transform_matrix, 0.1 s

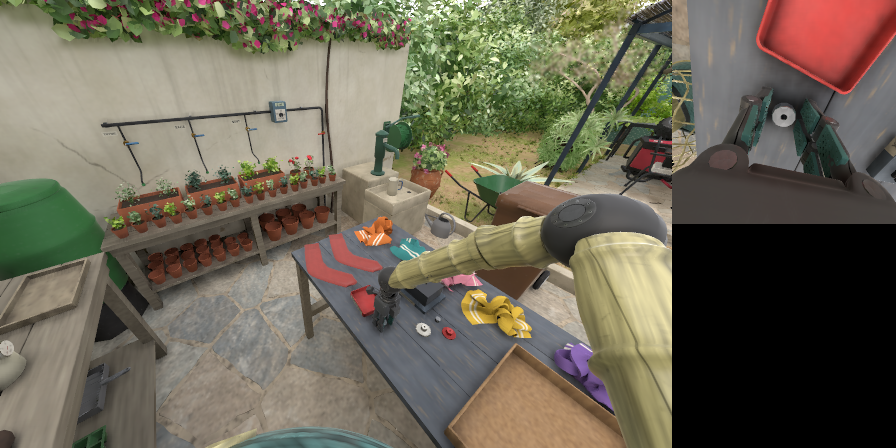R 626 225 20, 0 0 -100, 95 -30 0, 40. Base. Camera 120 55 810, 65 51 -56, 62 -78 0
matrix: 0.304 0.953 -0.005 0.626 0.953 -0.304 -0.003 0.225 -0.004 -0.004 -1.000 0.020; gripper: 0.040
base: 0.000 0.000 0.000

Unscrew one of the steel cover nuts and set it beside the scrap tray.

matrix: 0.304 0.953 -0.004 0.627 0.953 -0.304 -0.003 0.225 -0.004 -0.003 -1.000 0.021; gripper: 0.039
